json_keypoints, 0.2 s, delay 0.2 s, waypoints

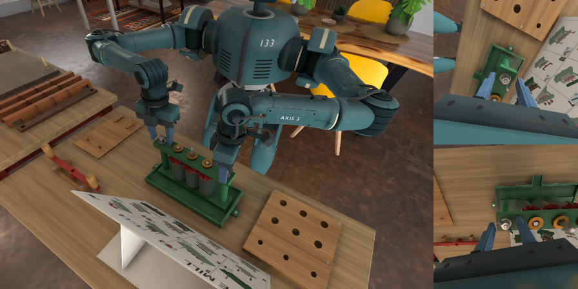R 435 -141 980, 1 0 -100, -2 100 0, 45. L 473 79 981, 1 0 -100, 100 4 1, 45. Base. Camera 846 181 1475, -66 -24 -72, -38 92 5
{"right": {"points": [433.9, -141.2, 1099.7, 435.9, -173.7, 979.8, 434.5, -109.0, 979.7]}, "left": {"points": [472.2, 79.9, 1101.3, 505.8, 80.7, 981.6, 441.1, 78.1, 980.9]}, "base": [0.0, 0.0, 0.000]}

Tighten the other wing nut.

{"right": {"points": [434.3, -141.5, 1098.4, 438.4, -153.4, 978.4, 432.7, -129.3, 978.4]}, "left": {"points": [473.1, 81.0, 1100.0, 486.1, 83.6, 980.1, 462.1, 77.5, 979.9]}, "base": [0.6, -0.2, 0.000]}
